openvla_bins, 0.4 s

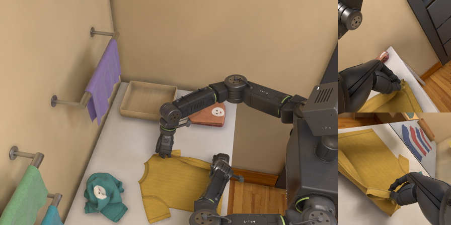R -7 168 1504, -5 44 90, -17 88 -44, 0, tips 15 44 101, 24 48 105, 2 44 104, -10 42 102, -24 43 92. L 225 231 1503, 3 52 85, -19 84 -51, 0, tips 12 -32 105, 18 -43 106, 2 -41 105, -11 -38 103, -23 -40 92. Base. Camera 2121, 0 -67 -75

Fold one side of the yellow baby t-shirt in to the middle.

122 159 112 150 125 128 0 128 128 128 128 128 129 128 128 128 128 127 128 128 128 128 126 138 122 143 129 127 0 128 128 128 128 128 128 128 128 128 128 128 128 128 128 128 128 128 128
